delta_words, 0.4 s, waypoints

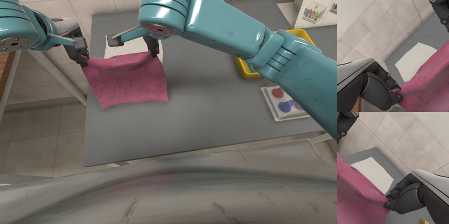R -41 338 337, -1 100 3, -18 -3 98, 0, tips 17 40 125, 22 51 126, 5 49 125. L -226 338 314, -1 100 3, 12 3 -99, 0, tips 15 -29 124, 20 -44 123, 5 -41 122. Base. Head -9 66. Camera 545, 0 91 41, 100 0 0

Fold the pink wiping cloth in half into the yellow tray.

R right 3 up 57 away 10 tipaway 1t502531485i497478489m499492495 L right 2 up 58 away 8 tipaway 1t503474490i498515492m500504498 E500500
